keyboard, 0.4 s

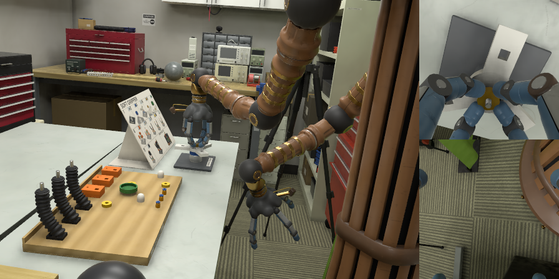R 289 691 1278, 42 85 30, -66 52 -54, 195, tips 0 -110 179, 109 0 179, 0 109 179, -109 0 179. L -24 475 1564, 0 100 0, -85 0 53, 23, tips 0 20 176, 21 0 177, 0 -22 177, -21 0 177. Base. Camera 1311, 2 28 96, 100 -7 0

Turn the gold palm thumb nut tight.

L> q7 z3 thumb 0 17 9 index 26 -2 15 middle 0 -27 16 ring -26 4 16
